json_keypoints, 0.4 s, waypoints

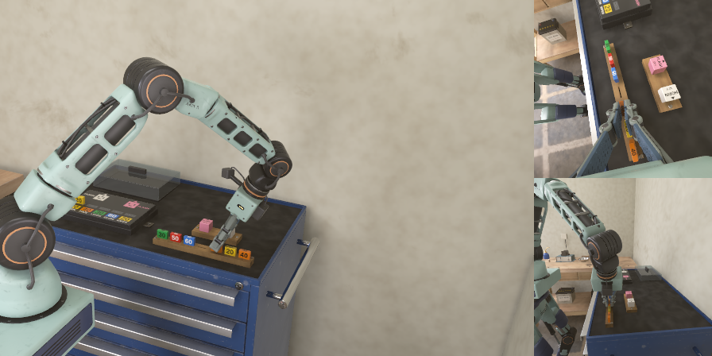R 458 -222 1003, 1 45 -89, 100 -1 0, 8. Base. Camera -683 -659 1700, 89 25 -39, 31 -95 9
{"arm": {"points": [457.6, -276.1, 1110.6, 444.5, -222.1, 1003.4, 472.0, -222.3, 1003.5]}, "base": [0.0, 0.0, 0.000]}

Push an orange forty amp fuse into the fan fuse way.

{"arm": {"points": [458.8, -268.2, 1148.3, 449.5, -214.1, 1041.1, 469.5, -214.3, 1041.1]}}
